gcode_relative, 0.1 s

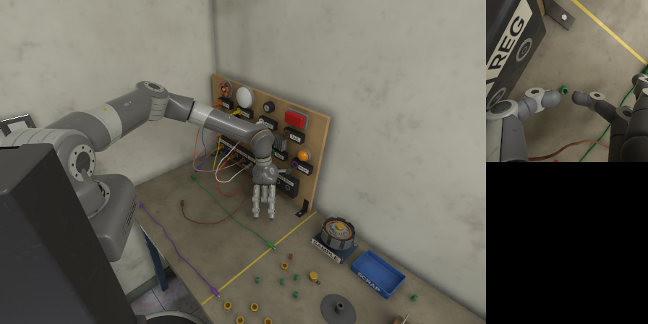R 416 -497 46, -18 -16 -97, -92 37 11, 16, tips 0 -22 158, 30 109 169, 0 17 160, -30 109 168. Base. Camera -367 -329 798, 82 -6 -58, -7 -100 0

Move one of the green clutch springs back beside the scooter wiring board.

G91 G1 X-13.2 Y9.7 Z8.8 A0.7 B1.2 C-0.8 S8.1
M100 (thumb) 0.0 1.0 -0.1
M100 (middle) 0.0 -0.9 0.0
